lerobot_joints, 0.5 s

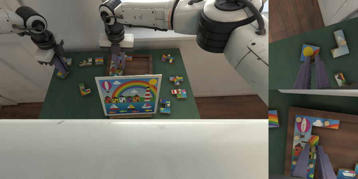R joints 87 -10 -108 49 -80 75 61, 521 69 44, 0 0 -100, -5 -100 0, 18. L joints 96 49 -120 87 -91 69 123, 504 350 31, 1 12 -99, 100 -9 0, 10. Torso joints 331. Base. Head 0 62. Camera 135 0 521, 47 0 -88, 0 -100 0
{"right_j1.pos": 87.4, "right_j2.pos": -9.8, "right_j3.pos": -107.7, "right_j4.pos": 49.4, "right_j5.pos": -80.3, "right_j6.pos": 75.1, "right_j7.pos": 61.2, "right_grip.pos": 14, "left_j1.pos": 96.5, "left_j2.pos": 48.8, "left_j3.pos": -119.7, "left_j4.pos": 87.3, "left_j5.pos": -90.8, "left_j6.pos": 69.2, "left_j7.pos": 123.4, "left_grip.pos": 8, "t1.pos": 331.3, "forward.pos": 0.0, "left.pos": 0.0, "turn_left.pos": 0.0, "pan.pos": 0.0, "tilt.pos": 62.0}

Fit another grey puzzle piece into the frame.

{"right_j1.pos": 91.3, "right_j2.pos": -1.9, "right_j3.pos": -108.2, "right_j4.pos": 62.6, "right_j5.pos": -81.6, "right_j6.pos": 74.1, "right_j7.pos": 66.3, "right_grip.pos": 21, "left_j1.pos": 101.3, "left_j2.pos": 46.1, "left_j3.pos": -117.9, "left_j4.pos": 91.9, "left_j5.pos": -89.6, "left_j6.pos": 72.3, "left_j7.pos": 111.0, "left_grip.pos": 0, "t1.pos": 334.0, "forward.pos": 0.2, "left.pos": 0.0, "turn_left.pos": 0.0, "pan.pos": -0.1, "tilt.pos": 61.9}
